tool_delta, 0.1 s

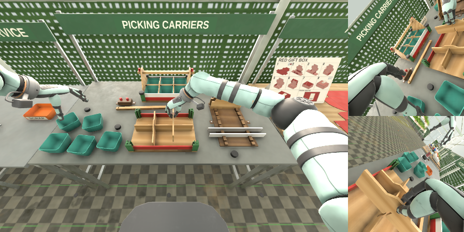R -3 435 384, -3 100 3, -100 -3 -5, 1, tips 13 33 105, 18 47 106, 3 47 106. L -360 305 306, 0 100 -1, -34 -1 -94, 81, tips 13 10 103, 18 -89 104, 3 -90 105. Base. Head 0 42. Camera 578, 0 75 66, 100 0 0

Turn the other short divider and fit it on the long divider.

R500500504500500500499t501512496i499493498m500496498 L500500500 B500500500
